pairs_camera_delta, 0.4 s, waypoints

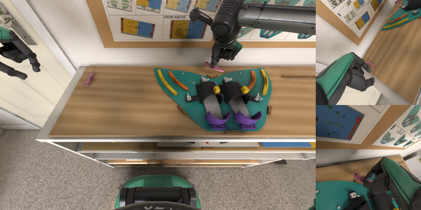R 235 -170 475, 3 56 83, 74 -57 36, 0, tips 15 37 124, 17 53 125, 6 45 63, -10 43 56, -22 42 50. L -344 -91 306, -1 57 82, -52 70 -49, 8, tips 15 -30 124, 16 -63 126, 7 -44 74, -10 -40 66, -21 -39 60. Base. Head 0 43. Camera 385, 0 -57 -82

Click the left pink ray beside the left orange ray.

R: position x=-87 y=+14 z=+8 rotation rx=-0.2 ry=+6.0 rz=+8.6 thumb thumb_x=+2 thumb_y=+12 thumb_z=-4 index index_x=+2 index_y=-11 index_z=-4 middle middle_x=+0 middle_y=+0 middle_z=+0 ring ring_x=+0 ring_y=+0 ring_z=+0 little little_x=+1 little_y=+0 little_z=+0 | L: position x=+0 y=+0 z=+0 rotation rx=+0.0 ry=+0.1 rz=+0.0 grip=-1 thumb thumb_x=+0 thumb_y=+0 thumb_z=+0 index index_x=+0 index_y=+0 index_z=+0 middle middle_x=+0 middle_y=+0 middle_z=-1 ring ring_x=+0 ring_y=+0 ring_z=+0 little little_x=+0 little_y=+0 little_z=-1 | base forward=+0 left=+0 turn_left=+0.0 | head pan=+0.0 tilt=-0.1
